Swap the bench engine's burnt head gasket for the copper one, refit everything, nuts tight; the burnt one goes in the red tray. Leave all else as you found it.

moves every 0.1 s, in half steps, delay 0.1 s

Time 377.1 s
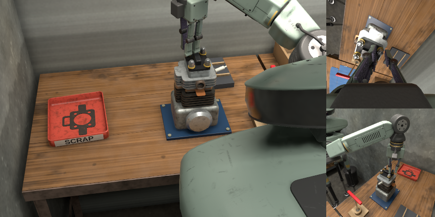C541 R515651483500600500437500578022e578625428

R498500500500386498500
R500500500500386500500
R500500500500386500500
R500500500500388500500e501508504
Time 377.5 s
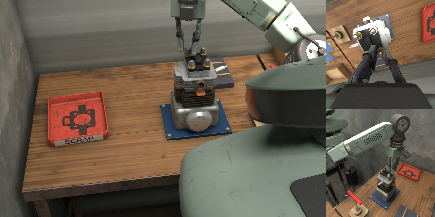C541 R514650483500600500400500506022e577629431

R500500500500388500500e500498500
R500500500500386500500e502498498
R500502500500384500500e502500498
R500500500500386500500e500500498
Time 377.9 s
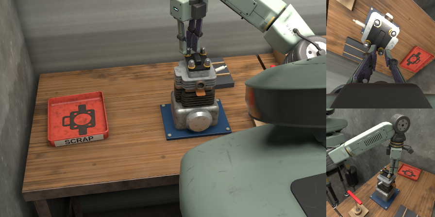C541 R514651483500600500428500430022e577630432

R500500500500386500500e500500500
R500500500500388500500e500500500
R500500500500388500500e500500500
R500500500500388500500e500500500
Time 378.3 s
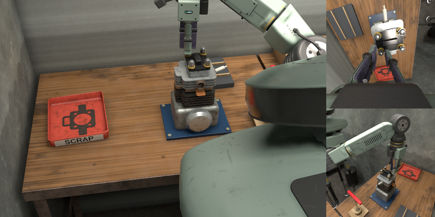C541 R514651483500600500503500400022e577630432

R500498500500388500500e500500500
R500500498500384500500e500500500
R500500498500386500500e500500500
R500500498500386500500e502500498
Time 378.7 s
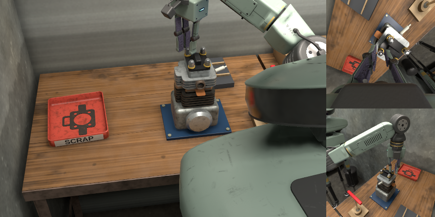C541 R514651483500600500576500435022e577630432

R500500498500388500500e502500498
R500500498500392500500e502500498
R500500500500406500487e500498498
R500498500500438500500
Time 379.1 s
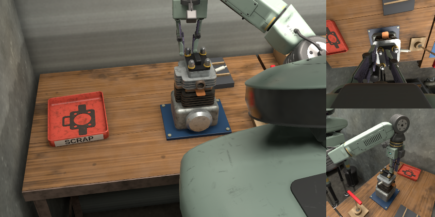C541 R515651483500600500599500510022e577630432

hold
R500500500500518500500
R500500500500550500500
R500500500500582500494
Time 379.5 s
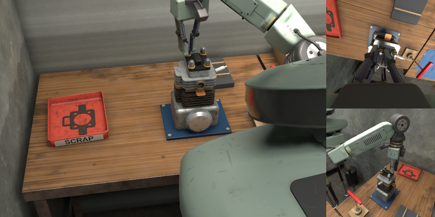C541 R514650483500600500595500532014e577630431

R500500500500602500500
R498500500500612500500
R498500502500614500500
R500500502500614500500
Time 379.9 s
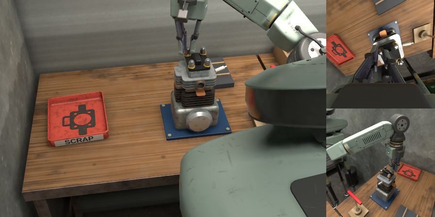C541 R514650483500600500593500464014e578626429

R500500502500612500500
R500500502500614500500e498484491
R500500502500612500500
R500500502500612500500e500502502
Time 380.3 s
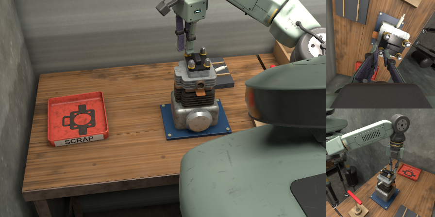C541 R514650483500600500536500407014e577622426

R500500502500614500500
R502500502500614500500e497506505
R502500502500612500500
R502500502500614500500e500502502
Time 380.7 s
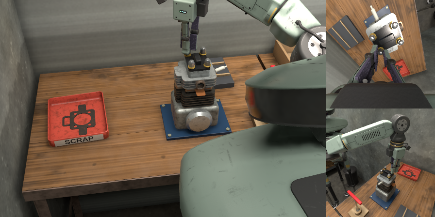C541 R514651483500600500455500411014e577621426

R502500502500614500500e500500502
R502500502500612500500e499504504
R502500502500614500500e500500500
R502500502500614500500e501494496
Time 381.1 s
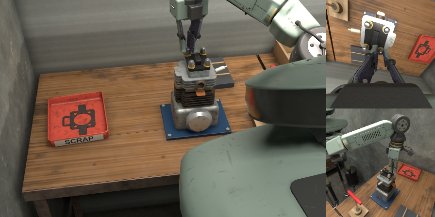C541 R514651483500600500404500473014e577622427

R504500501500614500500e502498498
R504500501500614500500e502500498
R502500500500612500500e502504502
R502500500500612500500
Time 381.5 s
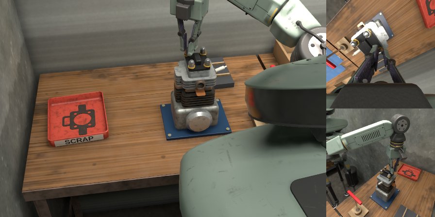C541 R514651483500600500416500554014e578621426

R502500500500614500500e502500498
R502500498500616498500
R502500498500606500500e498486491
R502500500500568500500
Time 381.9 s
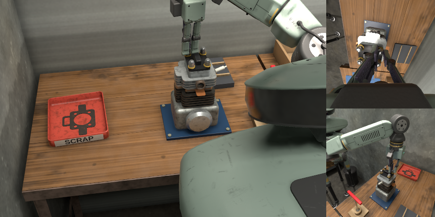C541 R515651483500600500482500598014e578621426

R502500500500524500500
hold
hold
R502500500500498500510
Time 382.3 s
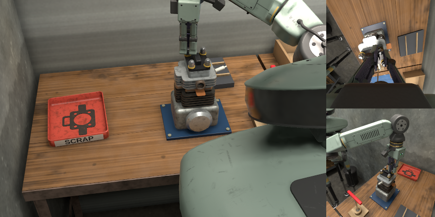C541 R515651483500600500513500599014e578619425

R502500500500490500507
R500500500500468500500
R498500502500444500500
R498500502500418500500
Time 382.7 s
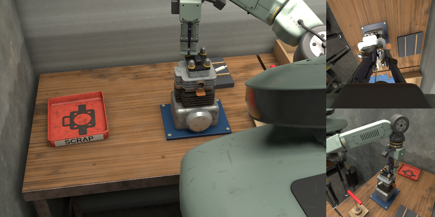C541 R515651483500600500503500600021e578620425

R498500500500398498500
R498500500500388498500
R498500500500386500500
R498500500500388500500
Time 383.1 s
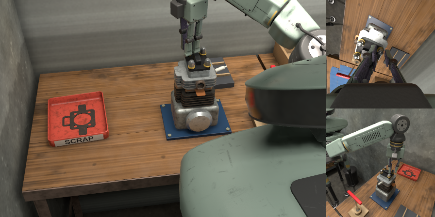C541 R515651483500600500437500578021e577624428

R500500500500386500500
R500500500500386500500
R500500500500386500500
R498500500500388500500e499508506
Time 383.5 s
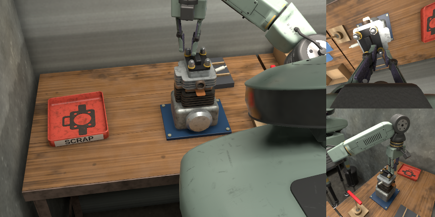C541 R515650483500600500400500506021e577629431

R500500500500386500500e500500500
R500500500500388500500e500498498
R500502500500384500500e500500500
R500500500500386500500e500500500
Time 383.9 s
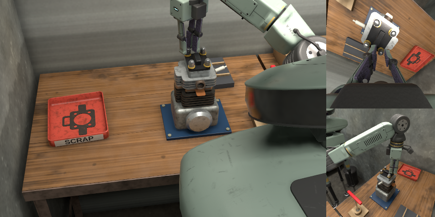C541 R514651483500600500428500431021e577630432

R500500500500386500500e500500500
R500500500500388500500e500500500
R500500500500384500500e500500500
R500500500500384500500e500500500
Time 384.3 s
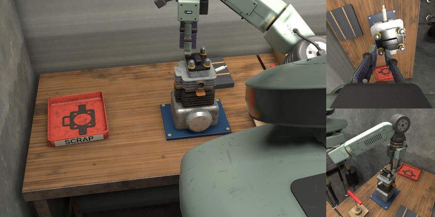C541 R514651483500600500502500400021e577630432

R500500500500388500500e500500500
R500500500500386500500e500502500
R500500498500386500500e502500498
R500500498500386500500e502500498
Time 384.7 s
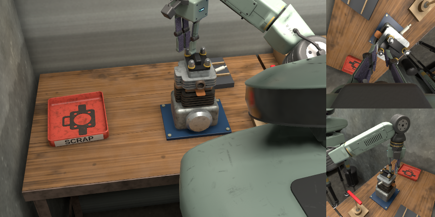C541 R514651483500600500576500435021e577630432

R500500498500388500500e502500498
R500500498500394500500e502500498
R502500498500404500488
R502500500500436500500e502500498
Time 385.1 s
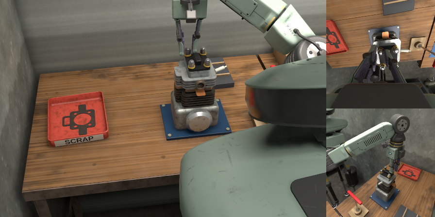C541 R514651483500600500599500510021e577630432

R500500500500478500500
R498498500500520500500
R500498500500552500500
R500498500500580500500
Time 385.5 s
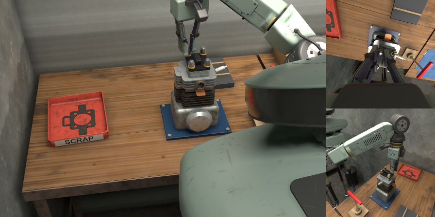C541 R514651483500600499595500531014e577630431

R498498500500602500494
R498498500500612500500
R498498500500614498500
R500498502500614498500
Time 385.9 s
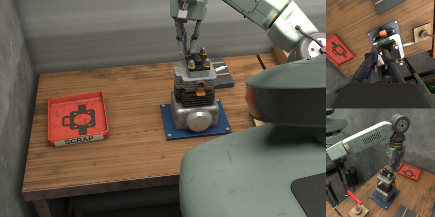C541 R514651483500600500593500464014e578626429

R500498502500616500500
R500498502502612500500e500488492
R500498502502612500500
R500498502500614500500e498502502
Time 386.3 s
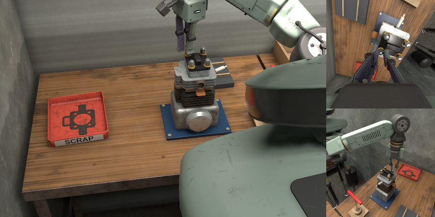C541 R514651483500600500536500407014e577622427

R500498502500614500500
R502498502500612500500e498500502
R502498502500614500500e500500500
R502498502500616500500e500504502
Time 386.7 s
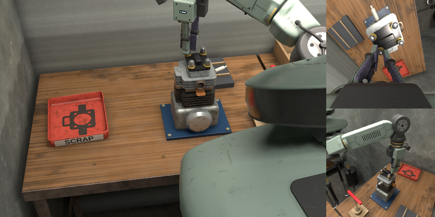C541 R514651483500600500456500410014e577621426

R502498502500614500500e500500500
R502498502500612500500e501494496
R502498502500612498500e500498498
R502500502500614498500e500500498
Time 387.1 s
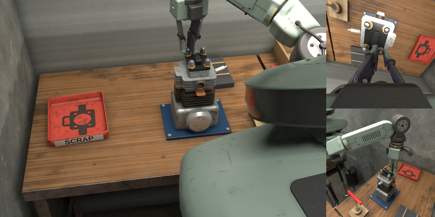C541 R514651483500600499404499473014e577621426

R502500500500612500500e502504500
R504500501502614500500e502500498
R502500500500614500500e502502500
R502500500500616500500
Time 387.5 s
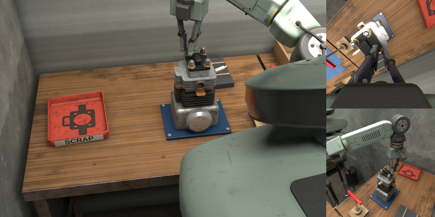C541 R514651483500600500415500553014e577622426

R502500500500614500500e502500500
R502500498500614500500
R502500498500606500500e500488492
R502500500500568500500
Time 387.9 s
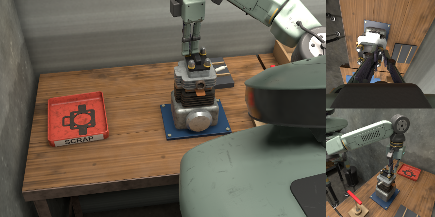C541 R515651483500600500482500598014e578621426

R502500500500526500500
hold
hold
R502500500500496500510
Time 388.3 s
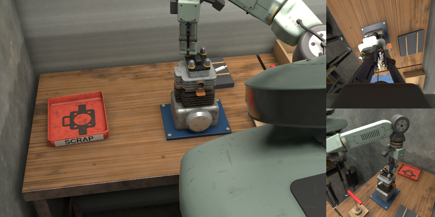C541 R515651483500600500513500599014e577619425

R502500500500490500507
R500500500500468500500
R498500502500444500500
R498500502500416500500
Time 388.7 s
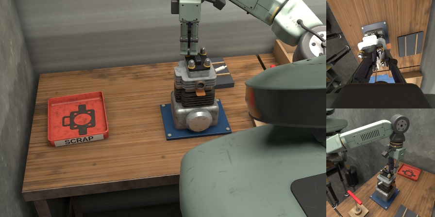C541 R515651483500600500503500600021e578620425

R498500500500398500500
R498500500502388500500
R498500500500386500500
R498500500500386500500
